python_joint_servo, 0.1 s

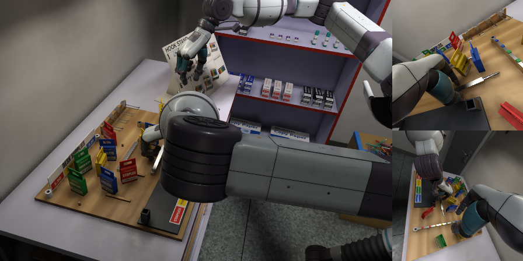R joints 138 66 -106 104 111 -55 -22, 714 -285 249, 0 0 -100, 57 82 0, 16, tips 21 33 153, 23 83 155, 9 55 93. L joints 125 16 -116 99 54 -71 106, 760 -78 33, -1 0 -100, -98 -18 1, 10, tips 22 -36 153, 23 -80 155, 9 -54 93. Torso joints 420. Base. Camera 482 660 756, 16 -78 -60, -96 -26 8
right.servo_j([2.412, 1.148, -1.855, 1.823, 1.941, -0.953, -0.378])
right.gripper.move(0.016)
right.move_thumb(0.021, 0.033, 0.153)
right.move_index(0.023, 0.083, 0.155)
right.move_middle(0.009, 0.055, 0.093)
left.servo_j([2.186, 0.277, -2.025, 1.722, 0.944, -1.242, 1.852])
left.gripper.move(0.010)
left.move_thumb(0.022, -0.036, 0.153)
left.move_index(0.023, -0.080, 0.155)
left.move_middle(0.009, -0.054, 0.093)
torso.move(0.420)
base.move(0.000, 0.000, 0.000)

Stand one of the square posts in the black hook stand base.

right.move_thumb(0.022, 0.032, 0.153)
left.servo_j([2.186, 0.279, -2.026, 1.721, 0.945, -1.238, 1.847])
left.gripper.move(0.005)
left.move_thumb(0.021, -0.040, 0.153)
left.move_index(0.024, -0.075, 0.155)
